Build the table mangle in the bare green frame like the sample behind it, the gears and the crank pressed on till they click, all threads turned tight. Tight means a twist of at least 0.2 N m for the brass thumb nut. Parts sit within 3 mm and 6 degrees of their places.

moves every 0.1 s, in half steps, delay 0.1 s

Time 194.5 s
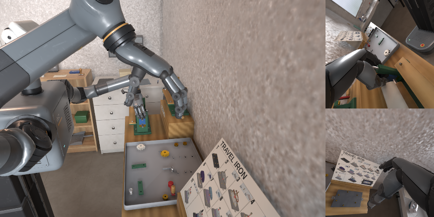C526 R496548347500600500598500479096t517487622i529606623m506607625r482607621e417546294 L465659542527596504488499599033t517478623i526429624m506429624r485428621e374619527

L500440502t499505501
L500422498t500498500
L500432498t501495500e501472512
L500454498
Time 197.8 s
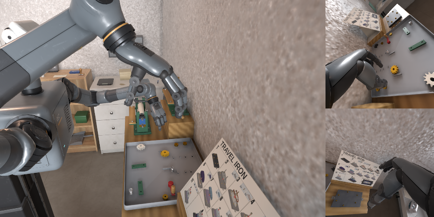C526 R496548347500600499598500479096t517487622i529606623m506607625r482607621e417546294 L499654494515599508453500588024t517482624i526427625m506456575r487460567e397624524

L564522411498480504500t500496499i499504499m500500499r500500499
L562524411496480504500t500501500i500497500m500500501r500500501
L564524411496480502500
L564524411496480502500
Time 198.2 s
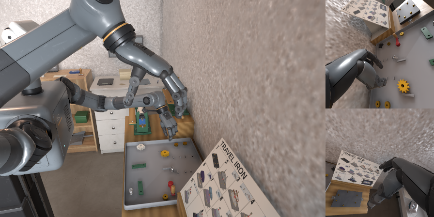C526 R496548347500600499598500479096t517487622i529606623m506607625r482607621e417546294 L512658475510599507441500581018t517478623i526431624m506456574r487460566e412628516

L564522411496480502500
L562522413496480504500
L564524413496480504500
L564524413496480502500
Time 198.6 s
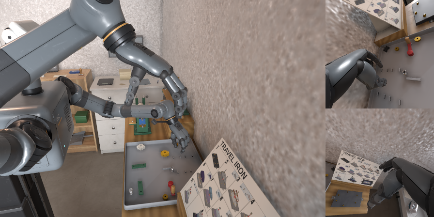C526 R496548347500600499598500479096t517487622i529606623m506607625r482607621e417546294 L526663456506600505430500571020t517479623i526428624m506456575r487460567e426631503

L564524411496478502500
L564524411496478502500
L562524411496480502500
L560524413496480502500e556464420
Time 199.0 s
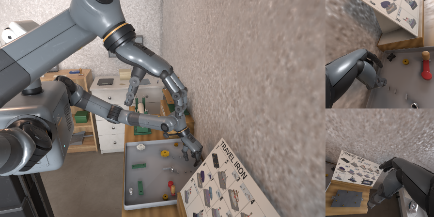C526 R496548347500600499598500479096t517487622i529606623m506607625r482607621e417546294 L539668436502600503420500559020t517479623i526428624m506456575r487460567e438630486

L556528422496482502500e550456422
L549532436496484502500e538460418
L530536459
L513534485500496500500
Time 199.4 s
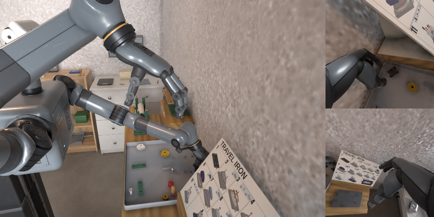C526 R496548347500600500598500479096t517487622i529606623m506607625r482607621e418546294 L551674419500600500413500549020t517479623i526428624m506456575r487460567e449622468

L504522500
hold
L500502502
hold
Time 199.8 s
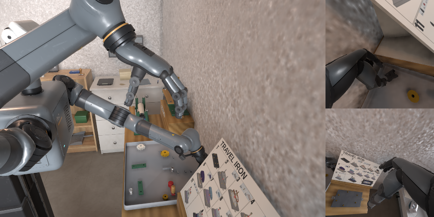C526 R496548347500600500598500479096t517487622i529606623m506607625r482607621e417546294 L553679417499600500412499547020t517479623i526428624m506456575r487460567e450620463

hold
hold
hold
hold
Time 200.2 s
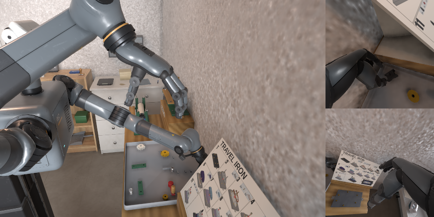C526 R496548347500600500598500479096t517487622i529606623m506607625r482607621e418546294 L553679417499600500412500547020t517479623i526428624m506456575r487460567e450620463

L498512500
L498524500
L496538498
L496542498500498500500
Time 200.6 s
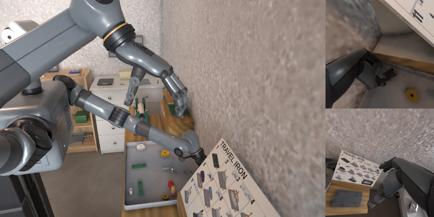C526 R496548347500600500598500479096t517487622i529606623m506607625r482607621e418546294 L552682417499600500412500547020t517479623i526428624m506456575r487460567e450621462

L498538500
L500526500
L500514502
hold
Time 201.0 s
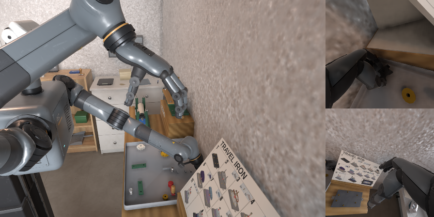C526 R496548347500600500598500479096t517487622i529606623m506607625r482607621e418546294 L552690417499600500411499546020t517479623i526428624m506456575r487460567e449621458

hold
Lt500498500i500501500
Lt500496500i500503500
hold
Lt500496500i500503500
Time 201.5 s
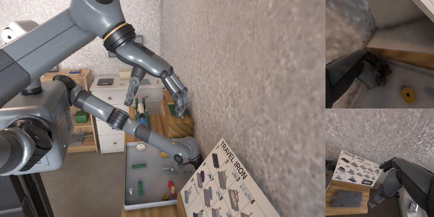C526 R496548347500600500598500479096t517487622i529606623m506607625r482607621e417546294 L552690417499600500411500546017t517476623i526430624m506456575r487460567e449621457

Li500503500
Lt500497500i500503500
Li500503500
Lt500501500i500499500
Lt501495499i500505499m500500499r500500499
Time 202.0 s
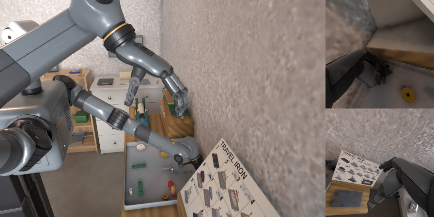C526 R496548347500600500598500479096t517487622i529606623m506607625r482607621e418546294 L552690417499600500411500546012t517473623i525433625m506456575r487460567e449621457

Lt501489497i499510497m500500497r500500497
Lt501485496i499515496
Li499513496m500500497r500500497
Li499513496m500500497r500500497
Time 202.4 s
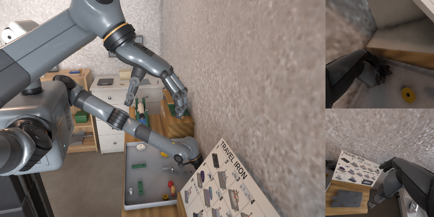C526 R496548347500600500598500479096t517487622i529606623m506607625r482607621e418546294 L552690417499600500411499546009t515471623i525435624m506456572r487460564e449621457

Lt504487497i499513496m500500497r500500497
Lm500500497r500500497
L500498500m500500497r500500497
L500488500
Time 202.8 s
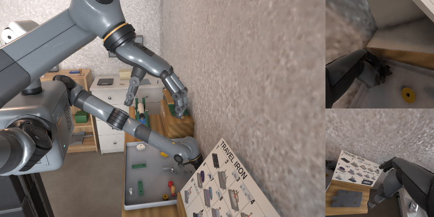C526 R496548347500600500598500479096t517487622i529606623m506607625r482607621e418546294 L552690417499600500411499546009t515471623i525435624m506456569r487460560e449621457

L498480506500498500500m500500497r500499498e497506530
L487480525500492500500
L476484549498486500500
L465488570498480500500m500499498r500499499
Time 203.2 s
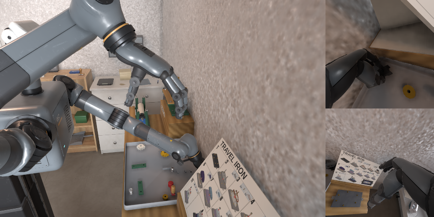C526 R496548347500600500598500479096t517487622i529606623m506607625r482607621e417546294 L550686420500600500410500543009t516471623i525435624m506456565r487459558e448623464

L458490584500476500500
L456490588500474500500
L456490588500472500500
L456492588500472502500
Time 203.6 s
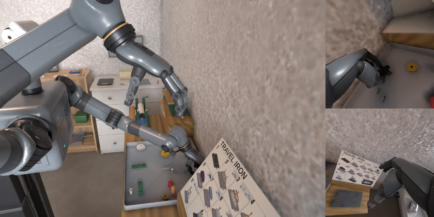C526 R496548347500600500598500479096t517487622i529606623m506607625r482607621e417546294 L542684438501600499403501526010t516471623i525435624m506455564r487458557e438633481

L456496588500472502500
L456504588500474500500e446518550
L458514584500476500500e448514544
L467520567500480502500
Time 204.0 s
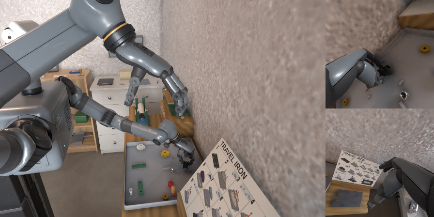C526 R496548347500600500598500479096t517487622i529606623m506607625r482607621e417546294 L532684457501600499400501505010t516471623i525435624m506455564r487458557e426638493

L478524547500484502500
L489526524
L496524508
hold
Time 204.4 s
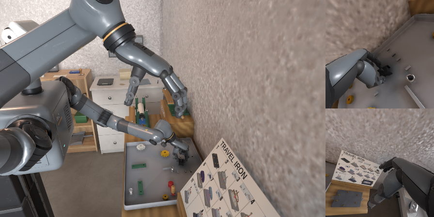C526 R496548347500600500598500479096t517487622i529606623m506607625r482607621e418546294 L528689466500600499400500496010t516471623i525435624m506455564r487458557e419641497

L500504500t505487497r500499499
hold
hold
Lt502490497i499510497
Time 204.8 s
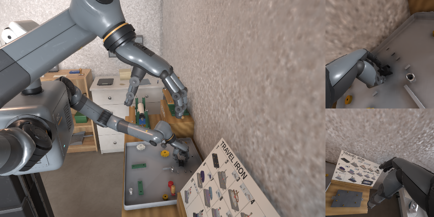C526 R496548347500600500598500479096t517487622i529606623m506607625r482607621e418546294 L528690466500600499400500496010t517471623i525435624m506455564r486457556e419641496

Lt500496499i499503499
Lt499500500i500499500
Lt500501500i500499500
L498500500t500502500i500499500
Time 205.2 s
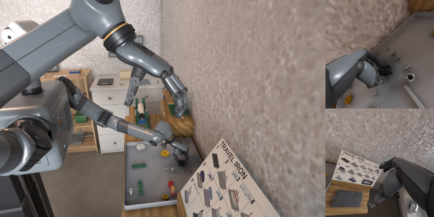C526 R496548347500600500598500479096t517487622i529606623m506607625r482607621e417546294 L528690466500600499400500496012t516472623i525433624m506455564r486457556e419641496

Lt500503500i500498500
Lt500504500i500496500
Li500497500
Lt501503500m500501505r500502504
